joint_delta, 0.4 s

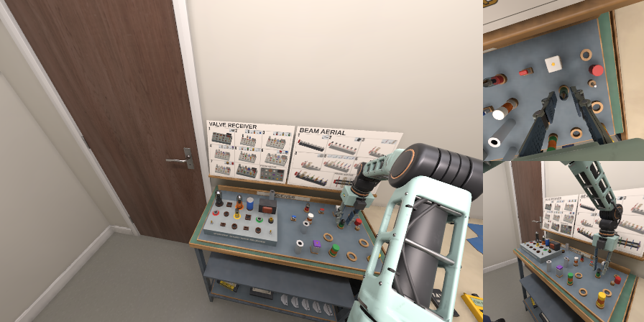R joints 29 50 9 79 -9 52 -18, 573 -234 64, 0 0 -100, 0 -100 0, 36. Torso joints 377. Base. Camera 7 151 714, 82 15 -55, 18 -98 0

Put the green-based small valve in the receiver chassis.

R499512498501499486501491 B500500500
